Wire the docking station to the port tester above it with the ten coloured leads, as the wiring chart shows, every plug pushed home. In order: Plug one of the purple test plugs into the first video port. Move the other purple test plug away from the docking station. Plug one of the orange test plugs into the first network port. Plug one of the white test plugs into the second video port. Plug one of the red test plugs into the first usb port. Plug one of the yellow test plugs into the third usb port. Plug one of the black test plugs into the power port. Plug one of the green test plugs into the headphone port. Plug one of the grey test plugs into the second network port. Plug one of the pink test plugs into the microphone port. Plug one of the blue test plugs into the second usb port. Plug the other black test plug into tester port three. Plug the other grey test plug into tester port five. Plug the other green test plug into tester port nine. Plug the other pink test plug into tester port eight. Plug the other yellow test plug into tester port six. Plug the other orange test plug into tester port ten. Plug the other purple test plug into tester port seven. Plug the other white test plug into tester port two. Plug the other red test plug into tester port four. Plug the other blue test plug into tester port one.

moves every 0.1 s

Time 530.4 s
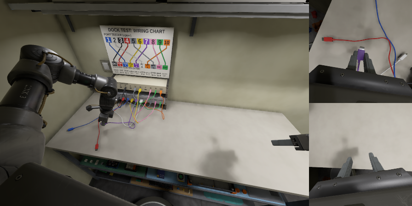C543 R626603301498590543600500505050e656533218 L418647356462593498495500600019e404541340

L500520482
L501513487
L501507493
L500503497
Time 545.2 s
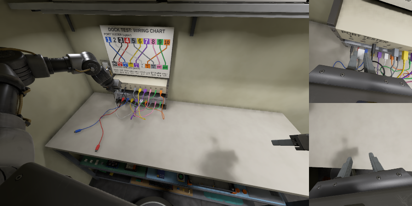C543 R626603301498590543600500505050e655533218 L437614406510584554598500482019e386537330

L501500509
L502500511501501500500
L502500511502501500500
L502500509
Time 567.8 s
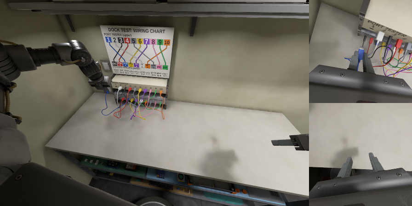C543 R626603301498590543600500505050e656533218 L425610397503593537600500490015e384531327

L511514529500508499500
L505511522
L502508515501500500500
L500504508
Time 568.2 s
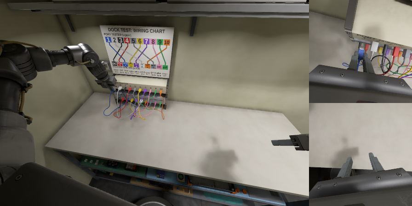C543 R626603301498590543600500505050e655533218 L428614406507593537598500483015e390533332

hold
L500501500
hold
L500500500
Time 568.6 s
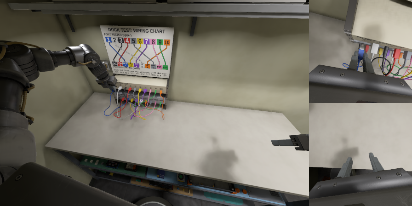C543 R626603301498590543600500505050e656533218 L428615407506593537599500483015e391534332

hold
hold
L500500502
L501500505
L502500508
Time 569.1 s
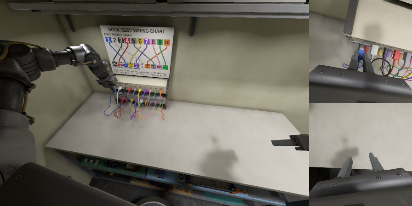C543 R626603301498590543600500505050e656533218 L429615409506593537599500483015e392534333

L503500511
L502500512501501500500
L502500511
L501499509502500500500
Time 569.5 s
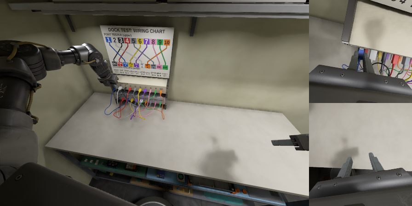C543 R626603301498590544600500505050e656533219 L429615413507593537598500482015e396534335

L501499511e506497502
L501499511
L501500511
L501500510
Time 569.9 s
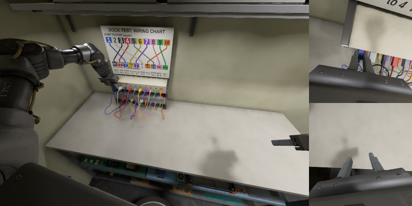C543 R626603302498590544600500505050e655533219 L430615414506593537598500482015e398534337

hold
L501500507503500499500
hold
hold
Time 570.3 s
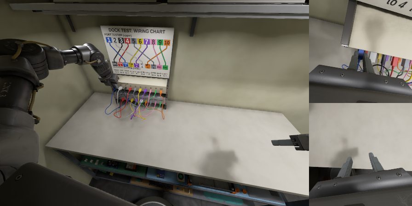C543 R626603302498590544600500505050e656533219 L430615415507593537598500482015e398534337

L501500505
L500500503501500500500
L500500500500500500500
L500500498
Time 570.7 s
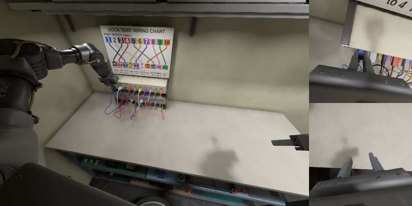C543 R626603301498590543600500505050e656533218 L429615414506593537598500482015e397534336

L500500498500500500500
hold
hold
R500500500 L500500499499500500510
L500500500500500500509
